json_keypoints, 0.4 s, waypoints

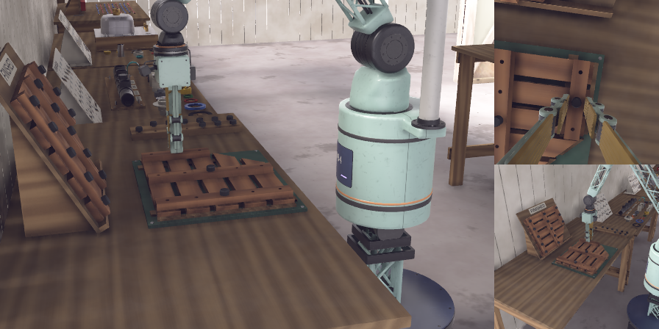R 645 50 71, 0 0 -100, -1 -100 0, 35. Base. Camera 857 1799 613, -22 -92 -33, -97 23 -1
{"arm": {"points": [644.9, 49.8, 191.4, 645.4, 77.1, 71.4, 645.1, 22.5, 71.4]}, "base": [0.0, 0.0, 0.000]}

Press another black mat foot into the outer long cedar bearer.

{"arm": {"points": [630.8, 16.1, 214.0, 631.3, 43.4, 94.0, 631.0, -11.1, 94.0]}, "base": [0.0, -0.1, 0.000]}
